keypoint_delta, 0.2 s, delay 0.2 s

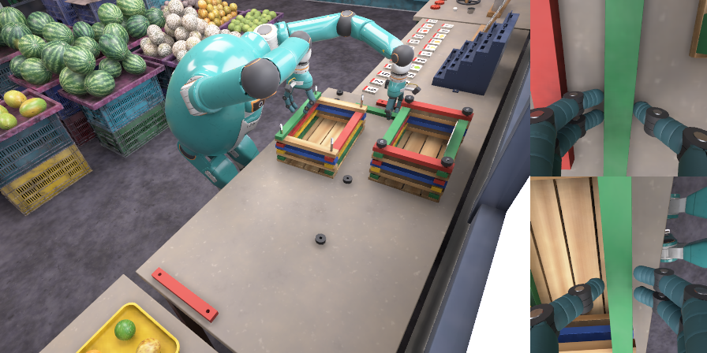R 57 648 1006, -2 100 1, -86 -3 52, 28, tips 0 -23 145, 12 23 146, -12 23 146. L 421 766 1099, 0 100 1, -59 1 -80, 28, tips 0 23 146, 12 -23 147, -12 -22 147. Base. Camera 1585, -7 69 72, 99 10 0

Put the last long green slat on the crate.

R483459424535500494466498504t500483500i500516500m500516500 L500500500512500516489500484t500484495i500513497m500514496
